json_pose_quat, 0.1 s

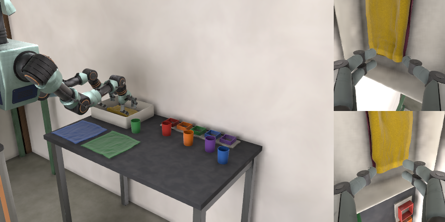R 716 -81 80, 48 9 -87, 88 1 48, 46, tips 0 -32 146, 12 31 147, -12 31 147. L 713 102 80, 48 -8 -87, -87 -1 -48, 46, tips 0 32 145, 12 -31 146, -12 -31 147. Base. Camera -634 -1414 844, 73 57 -38, 61 -79 -1
{"right": {"position": [0.716, -0.081, 0.080], "rotation": [0.145, 0.674, 0.694, 0.208], "gripper": 0.046, "thumb": [0.000, -0.032, 0.146], "index": [0.012, 0.031, 0.147], "middle": [-0.012, 0.031, 0.147]}, "left": {"position": [0.713, 0.102, 0.080], "rotation": [0.149, -0.681, 0.688, -0.204], "gripper": 0.046, "thumb": [0.000, 0.032, 0.145], "index": [0.012, -0.031, 0.146], "middle": [-0.012, -0.031, 0.147]}, "base": [0.000, 0.000, 0.000]}

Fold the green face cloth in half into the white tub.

{"right": {"position": [0.713, -0.082, 0.090], "rotation": [0.139, 0.676, 0.697, 0.197], "thumb": [0.000, -0.033, 0.145]}, "left": {"position": [0.710, 0.101, 0.089], "rotation": [0.138, -0.684, 0.690, -0.194], "middle": [-0.012, -0.031, 0.146]}}
